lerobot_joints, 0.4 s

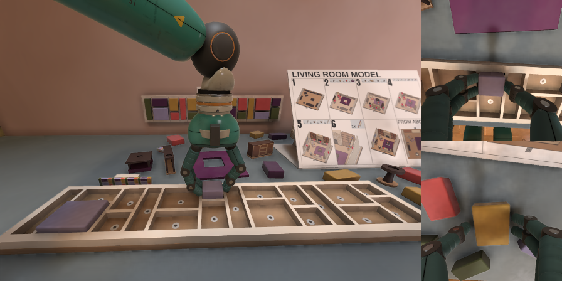R joints 50 93 -56 62 105 -71 70, 405 -670 27, -1 -1 -100, 4 -100 1, 65, tips 0 -43 146, 12 40 147, -12 40 147. L joints 113 25 -98 86 -81 67 -14, 448 -56 44, 0 1 -100, -11 -99 -1, 36, tips 0 26 146, 12 -27 146, -12 -27 146. Torso joints 447. Base. Camera 197 -14 230, 93 -14 -33, -15 -99 0
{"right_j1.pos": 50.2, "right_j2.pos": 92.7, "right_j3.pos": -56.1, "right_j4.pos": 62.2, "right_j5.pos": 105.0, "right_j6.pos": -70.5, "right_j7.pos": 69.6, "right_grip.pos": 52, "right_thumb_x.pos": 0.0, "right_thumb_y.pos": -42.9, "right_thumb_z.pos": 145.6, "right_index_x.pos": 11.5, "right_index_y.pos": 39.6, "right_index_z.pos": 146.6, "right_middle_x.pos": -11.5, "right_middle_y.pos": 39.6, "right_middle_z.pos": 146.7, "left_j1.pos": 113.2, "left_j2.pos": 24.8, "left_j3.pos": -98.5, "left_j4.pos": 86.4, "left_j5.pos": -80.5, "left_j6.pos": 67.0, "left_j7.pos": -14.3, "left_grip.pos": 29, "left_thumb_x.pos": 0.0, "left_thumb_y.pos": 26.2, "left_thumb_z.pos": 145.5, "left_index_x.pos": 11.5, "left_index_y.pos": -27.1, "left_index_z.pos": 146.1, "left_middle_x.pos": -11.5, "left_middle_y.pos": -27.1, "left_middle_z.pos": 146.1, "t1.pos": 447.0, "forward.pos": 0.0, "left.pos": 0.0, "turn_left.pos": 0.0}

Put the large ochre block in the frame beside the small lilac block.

{"right_j1.pos": 50.2, "right_j2.pos": 92.6, "right_j3.pos": -56.1, "right_j4.pos": 62.0, "right_j5.pos": 105.0, "right_j6.pos": -70.4, "right_j7.pos": 69.4, "right_grip.pos": 32, "right_thumb_x.pos": 0.0, "right_thumb_y.pos": -34.2, "right_thumb_z.pos": 145.6, "right_index_x.pos": 11.5, "right_index_y.pos": 31.2, "right_index_z.pos": 146.6, "right_middle_x.pos": -11.5, "right_middle_y.pos": 31.2, "right_middle_z.pos": 146.7, "left_j1.pos": 113.0, "left_j2.pos": 24.8, "left_j3.pos": -98.6, "left_j4.pos": 86.2, "left_j5.pos": -80.7, "left_j6.pos": 66.9, "left_j7.pos": -14.3, "left_grip.pos": 17, "left_thumb_x.pos": 0.0, "left_thumb_y.pos": 10.3, "left_thumb_z.pos": 140.6, "left_index_x.pos": 11.5, "left_index_y.pos": -15.9, "left_index_z.pos": 143.0, "left_middle_x.pos": -11.5, "left_middle_y.pos": -15.9, "left_middle_z.pos": 143.0, "t1.pos": 447.1, "forward.pos": 0.0, "left.pos": -0.1, "turn_left.pos": 0.0}
